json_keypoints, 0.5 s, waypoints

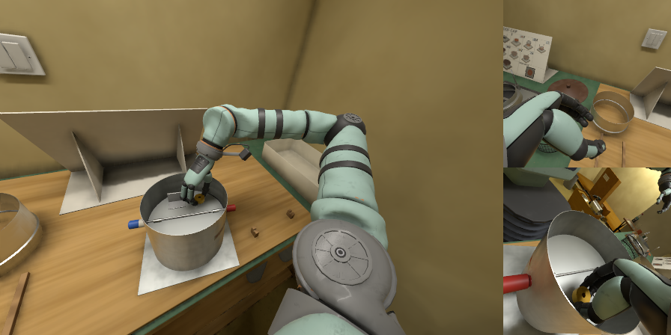R 405 -268 121, -1 -7 -100, 0 100 -7, 17, tips 12 26 104, 18 57 105, 4 54 104. L 460 229 283, 10 -74 -66, -93 -30 20, 31, tips 13 -17 104, 18 -61 105, 4 -61 105. Base. Head -53 30. Camera 155 -73 465, 41 -70 -59, -79 -60 16
{"right": {"points": [405.5, -259.5, 240.3, 404.9, -286.7, 122.0, 404.8, -250.1, 119.3], "thumb": [11.7, 26.3, 103.9], "index": [17.7, 57.1, 104.9], "middle": [3.6, 54.1, 104.4]}, "left": {"points": [448.6, 318.0, 362.5, 436.1, 221.1, 288.3, 484.0, 236.5, 277.9], "thumb": [12.7, -17.4, 104.2], "index": [17.6, -61.4, 105.2], "middle": [3.7, -61.4, 105.5]}, "base": [0.0, 0.0, 0.000], "head": [-0.932, 0.518]}

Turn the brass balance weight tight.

{"right": {"points": [407.2, -259.8, 241.0, 397.1, -287.2, 122.6, 411.5, -246.9, 119.9], "thumb": [12.2, 22.9, 104.3], "index": [17.9, 61.1, 104.9], "middle": [3.5, 56.7, 104.5]}, "left": {"points": [448.4, 318.6, 362.3, 436.0, 221.7, 288.1, 483.9, 237.1, 277.8], "thumb": [12.3, -16.7, 104.3], "index": [17.7, -61.6, 105.1]}, "base": [0.1, 0.0, 0.000], "head": [-0.930, 0.518]}
